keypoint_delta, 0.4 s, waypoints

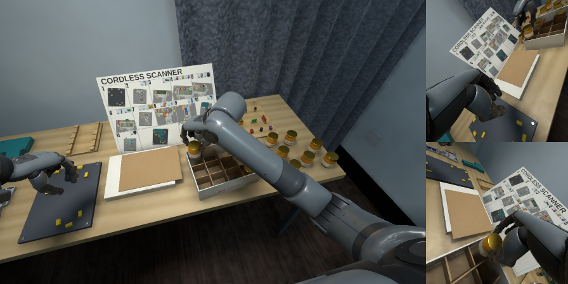R -61 488 432, -4 100 3, -81 -4 59, 20, tips 16 22 123, 26 72 125, 6 45 63, -14 42 56. L -390 448 257, 0 100 -2, -29 -2 -96, 20, tips 16 -29 123, 25 -65 125, 6 -65 125, -13 -40 67. Base. Camera 611, 0 74 67, 100 0 0

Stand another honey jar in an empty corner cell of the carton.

R502553499487500508512501490t505524494i498476492m500500500r500499501 L500500500501499504499499495t500500500i500500500m500500500r500500500 B500500500
